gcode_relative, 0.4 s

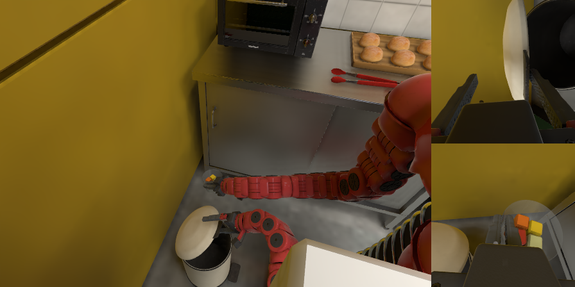R 652 -230 525, 73 -25 -64, -23 -97 11, 6. L 563 -47 548, 77 0 -64, -64 -1 -77, 80. Camera 406 361 1509, 22 -64 -74, -95 -31 -1

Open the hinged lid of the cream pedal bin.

T1 G91 G1 X-0.1 Y0.0 Z0.0 A0.0 B0.0 C0.0 S0.2
T2 G91 G1 X69.4 Y0.0 Z46.4 A-0.5 B-0.7 C0.1 S80.0
